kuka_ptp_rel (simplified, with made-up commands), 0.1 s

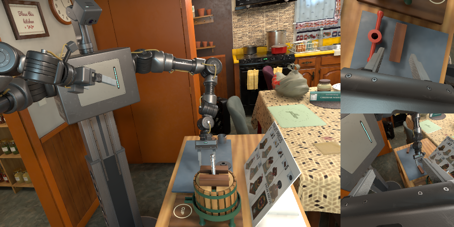R joints 84 41 -48 120 -61 46 -103, 368 -80 1398, -42 78 -46, 86 50 7, 110. L joints 60 66 -124 108 -1 -15 -119, 378 355 867, 35 -38 -86, -74 -67 0, 58. Torso joints 912. Base. Camera 1137 -316 1546, -78 51 -35, 58 80 -14

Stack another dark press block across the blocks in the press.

R: PTP_REL {A1 0.01, A2 0.00, A3 -0.03, A4 -0.07, A5 -0.03, A6 0.03, A7 -0.06}
L: PTP_REL {A1 -0.97, A2 -1.18, A3 0.15, A4 -1.55, A5 0.76, A6 0.34, A7 0.09}
